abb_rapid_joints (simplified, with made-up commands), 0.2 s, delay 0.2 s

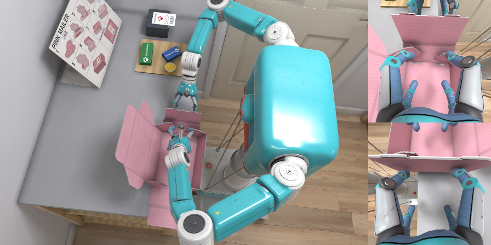R joints 58 55 -69 121 -98 49 -62, 365 -77 931, 1 61 -79, 70 -57 -43, 99, tips 0 -57 123, 60 0 123, 0 56 123, -56 0 123. L joints 88 58 -105 120 -71 17 -77, 370 65 957, 0 -71 -70, -70 -50 51, 81, tips 0 47 123, 47 0 123, 0 -47 124, -47 0 123. Torso joints 482. Base. Camera 365 531 2115, 0 -42 -91, -99 -10 5
T_ROB_R: MoveAbsJ [57.6,54.9,-68.5,121.1,-98.5,49.1,-61.8], v10, fine, tool0;
T_ROB_R: g_MoveTo 99.5;
T_ROB_R: Set_thumb [0.0,-56.8,123.3];
T_ROB_R: Set_index [60.3,0.0,123.1];
T_ROB_R: Set_middle [0.0,56.1,123.3];
T_ROB_R: Set_ring [-56.3,0.0,123.3];
T_ROB_L: MoveAbsJ [88.4,57.9,-104.9,120.3,-70.7,16.6,-76.8], v10, fine, tool0;
T_ROB_L: g_MoveTo 80.6;
T_ROB_L: Set_thumb [0.0,47.4,123.4];
T_ROB_L: Set_index [46.8,0.0,123.5];
T_ROB_L: Set_middle [0.0,-46.7,123.6];
T_ROB_L: Set_ring [-47.0,0.0,123.2];
Set_torso [482.4];
Set_base [0.0,0.0,0.0];

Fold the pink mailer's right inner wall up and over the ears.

T_ROB_R: g_MoveTo 99.8;
T_ROB_R: Set_thumb [0.0,-56.6,122.6];
T_ROB_R: Set_index [56.3,0.0,123.1];
T_ROB_R: Set_middle [0.0,56.0,123.0];
T_ROB_R: Set_ring [-57.0,0.0,123.0];
T_ROB_L: MoveAbsJ [63.3,66.7,-80.4,120.2,-51.9,23.9,-106.1], v600, fine, tool0;
T_ROB_L: g_MoveTo 108.4;
T_ROB_L: Set_thumb [0.0,62.7,123.4];
T_ROB_L: Set_index [63.1,0.0,123.6];
T_ROB_L: Set_middle [0.0,-62.7,123.7];
T_ROB_L: Set_ring [-62.8,0.0,123.4];
